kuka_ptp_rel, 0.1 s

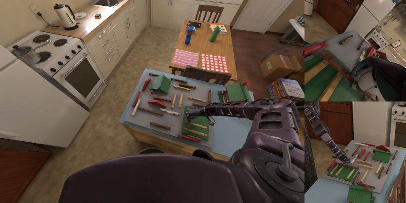R joints 61 56 -125 70 -4 28 52, 381 -298 877, 0 0 -100, 34 94 0, 13, tips 13 27 105, 20 53 105, 5 53 105, -9 36 47, -18 35 42. Torso joints 881. Base. Head -2 60. Camera 118 -6 1586, 50 -2 -86, -4 -100 0

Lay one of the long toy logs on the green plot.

PTP_REL {A1 -0.22, A2 -0.03, A3 0.13, A4 -0.10, A5 0.09, A6 0.00, A7 -0.17}
GRIP(0.4)
